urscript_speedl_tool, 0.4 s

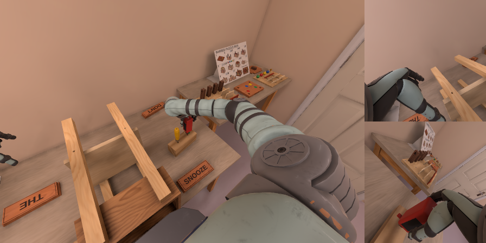R 39 599 567, 1 100 1, 82 -2 57, 64, tips 13 1 105, 18 77 105, 3 77 105. L -441 325 206, 29 92 26, 64 1 -77, 60, tips 13 10 103, 13 -88 104, 5 -36 62. Base. Head -37 45. Camera 1510, 1 72 69, 100 -1 0

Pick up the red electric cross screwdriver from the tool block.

speedl(in_tool([0.001, -0.001, 0.024, 0.00, 0.00, 0.00]), a=5) # right
rq_move(58) # right
set_thumb([0.000, 0.004, 0.000]) # right
set_index([0.000, -0.003, -0.001]) # right
set_middle([0.000, -0.004, 0.000]) # right
speedl(in_tool([0.000, 0.000, 0.000, 0.00, 0.00, 0.00]), a=5) # left
rq_move(65) # left
set_thumb([0.000, 0.000, 0.000]) # left
set_index([0.000, 0.000, 0.000]) # left
set_middle([0.000, 0.000, 0.000]) # left
set_base([0.000, 0.000, 0.000])
set_head([0.00, 0.00])
